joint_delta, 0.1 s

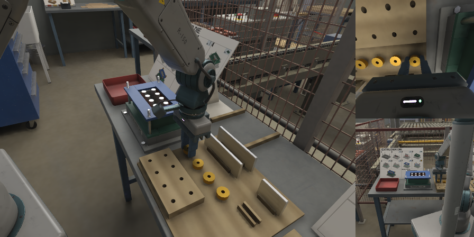R joints 40 33 27 111 -21 41 21, 503 -156 22, -1 0 -100, 37 93 0, 27. Torso joints 504. Base. Camera 143 -404 427, 64 51 -57, 64 -76 3

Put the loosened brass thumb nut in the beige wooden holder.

R497508497502493490506491 B500500500
